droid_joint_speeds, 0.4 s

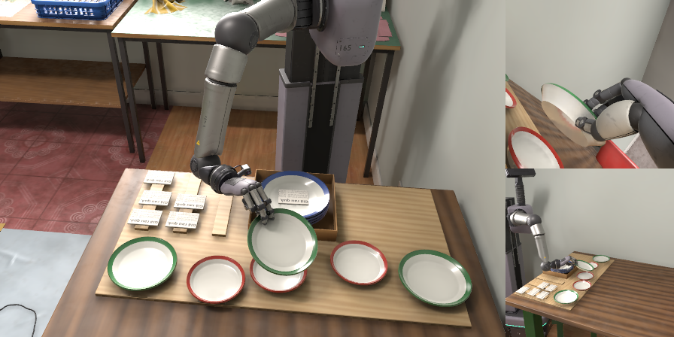R joints 105 36 -12 83 -67 87 19, 549 -306 114, 70 41 -58, 50 29 81, 0, tips 12 34 103, 19 45 105, 2 43 105, -8 36 47. Torso joints 743. Base. Camera 1228 -450 796, -77 13 -62, 16 99 1

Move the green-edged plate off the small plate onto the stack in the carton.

[0.47, 0.00, -0.40, 0.97, -0.16, 0.29, -0.54, 1.00, 0.000, 0.000, 0.000, 0.000, 0.000, 0.000, 0.000, -0.003, -0.003, 0.000, 0.000, 0.000, 0.000, 0.000, 0.000, 0.000]
